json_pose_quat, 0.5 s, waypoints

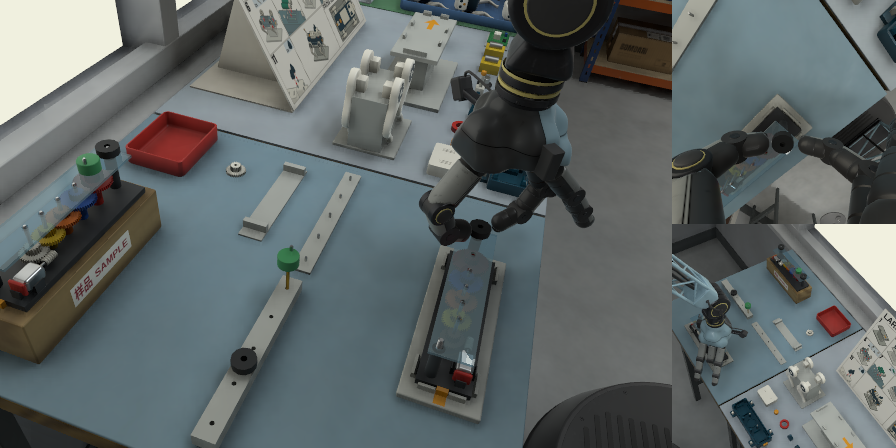R 530 57 67, 0 0 -100, -79 -62 0, 32, tips 0 -29 158, 30 124 157, 0 27 160, -30 125 157. Camera 595 589 502, 15 -74 -66, -96 -26 8
{"arm": {"position": [0.530, 0.057, 0.067], "rotation": [0.002, -0.899, 0.437, 0.000], "gripper": 0.032, "thumb": [0.000, -0.029, 0.158], "index": [0.030, 0.124, 0.157], "middle": [0.000, 0.027, 0.160], "ring": [-0.030, 0.125, 0.157]}}

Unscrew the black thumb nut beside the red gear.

{"arm": {"position": [0.530, 0.058, 0.067], "rotation": [0.001, -0.803, 0.596, -0.002], "gripper": 0.021, "thumb": [0.000, -0.025, 0.157], "middle": [0.000, 0.019, 0.158], "ring": [-0.030, 0.124, 0.157]}}
